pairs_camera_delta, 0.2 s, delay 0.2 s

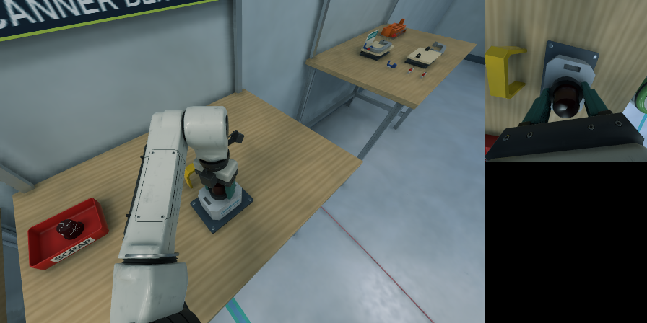R -64 76 530, 0 63 78, 90 33 -27, 58. Base. Head -26 51. Camera 1394, 0 -63 -78

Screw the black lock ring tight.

position x=-1 y=+0 z=+0 rotation rx=-0.1 ry=+25.2 rz=+31.7 grip=-10 | base forward=+0 left=+0 turn_left=+0.0 | head pan=-0.1 tilt=+0.0
